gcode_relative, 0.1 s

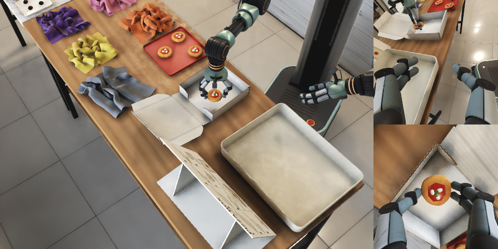R 690 -209 866, 9 5 -99, 49 -87 0, 56, tips 0 -36 145, 12 37 146, -12 37 146. L 560 119 954, 15 -79 -60, -96 4 -29, 69, tips 0 44 146, 12 -42 146, -12 -43 147. Base. Camera 1581 282 2133, -46 -33 -82, -55 83 -3

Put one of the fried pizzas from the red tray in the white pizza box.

T1 G91 G1 X-0.3 Y0.0 Z-12.4 A0.0 B0.0 C0.0 S41.0
T2 G91 G1 X0.0 Y0.0 Z0.0 A0.0 B0.0 C0.0 S70.1
